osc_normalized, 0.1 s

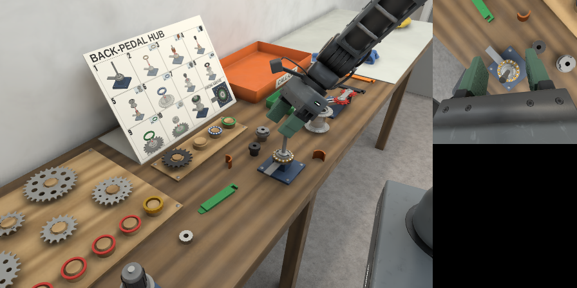R 424 -112 138, 46 44 -77, 69 -73 0, 56. Camera 256 519 548, 38 -71 -59, -89 -46 -2

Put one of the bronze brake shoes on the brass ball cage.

[0.101, 0.029, 0.031, -0.044, 0.051, -0.005, -0.11]
